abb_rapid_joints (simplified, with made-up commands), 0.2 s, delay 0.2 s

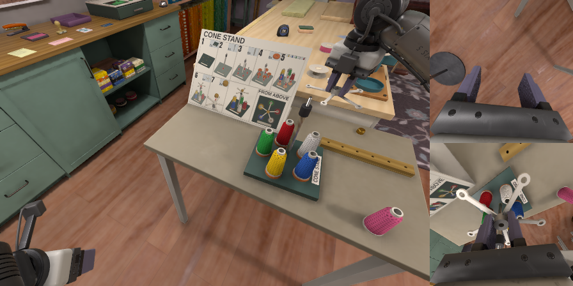R joints 121 76 -95 89 -83 115 -85, 434 -550 263, 1 -1 -100, -99 -16 0, 23. L joints 104 48 -105 128 78 -71 58, 455 165 79, 30 -12 -95, -41 -91 -1, 66. Torso joints 497. Base. Head -32 47. Camera 228 -42 526, 58 -36 -73, -53 -85 0
T_ROB_R: MoveAbsJ [121.3,76.5,-95.1,89.5,-83.1,115.1,-85.0], v10, fine, tool0;
T_ROB_R: g_MoveTo 23.3;
T_ROB_L: MoveAbsJ [103.6,48.4,-104.6,127.8,78.0,-70.8,57.8], v10, fine, tool0;
T_ROB_L: g_MoveTo 66.3;
Set_torso [496.6];
Set_base [0.0,0.0,0.0];
Set_head [-31.9,47.0];

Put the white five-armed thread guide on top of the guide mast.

T_ROB_R: MoveAbsJ [128.3,70.3,-100.2,95.0,-74.4,114.8,-76.6], v300, fine, tool0;
T_ROB_R: g_MoveTo 20.6;
T_ROB_L: MoveAbsJ [103.5,48.4,-104.6,127.9,77.9,-70.7,57.9], v10, fine, tool0;
